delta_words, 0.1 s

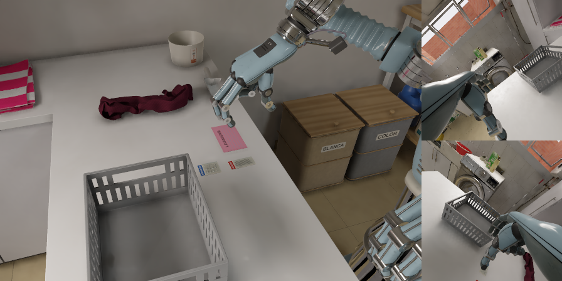R 83 431 609, 17 98 5, -94 18 -29, 76, tips 16 43 128, 25 135 127, 7 135 127, -9 63 71, -20 60 63. L 250 348 236, 0 100 0, 95 0 30, 108, tips 16 -23 126, 25 -155 127, 6 -155 127, -11 -156 122, -28 -156 103. Camera 1523, 0 64 77, 100 0 0

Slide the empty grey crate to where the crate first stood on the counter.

R right 11 up 7 away 13 tipaway 0 open 1t500500500i500499500m500500500r500500500l501500500 L right 0 tipaway 0
